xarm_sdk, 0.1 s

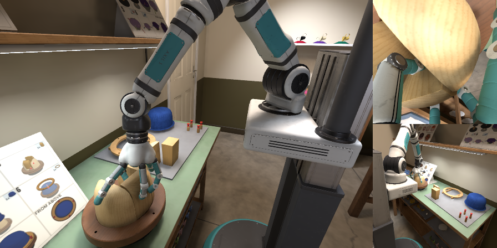R 438 379 943, -8 22 -97, -99 10 11, 49, tips 0 -34 146, 112 -36 130, 19 26 145, -19 26 146, -112 -37 129. Base. Camera 167 740 1349, 30 -86 -40, -94 -34 2
arm.set_servo_cartesian([438.5, 378.6, 943.1, 173.7, 12.2, -97.1])
arm.set_gripper_position(264)
arm.move_thumb(0.0, -33.6, 145.7)
arm.move_index(111.8, -35.8, 129.8)
arm.move_middle(18.7, 25.7, 145.1)
arm.move_ring(-19.1, 26.2, 145.6)
arm.move_little(-111.6, -36.6, 129.1)
base.move(0.0, 0.0, 0.0)

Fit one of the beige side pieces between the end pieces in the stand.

arm.set_servo_cartesian([437.3, 379.2, 938.8, 173.9, 12.3, -97.0])
arm.set_gripper_position(186)
arm.move_thumb(0.0, -12.6, 136.1)
arm.move_index(112.0, -35.8, 129.6)
arm.move_middle(14.5, 9.9, 139.1)
arm.move_ring(-14.1, 9.2, 138.6)
arm.move_little(-111.6, -36.4, 129.4)
base.move(-0.1, 0.1, 0.0)
